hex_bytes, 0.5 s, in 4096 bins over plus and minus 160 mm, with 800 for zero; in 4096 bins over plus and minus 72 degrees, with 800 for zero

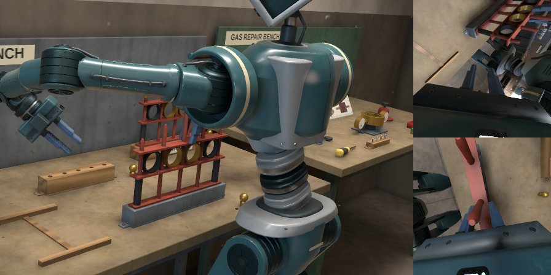R 3 480 1561, -17 97 -18, -74 0 67, 30. L -283 462 1340, 78 62 7, 62 -78 9, 26. Base. Camera 700, 3 29 96, 99 -12 0

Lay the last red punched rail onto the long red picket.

7FD80380A8007FA801953800800800800800800C2C800800800
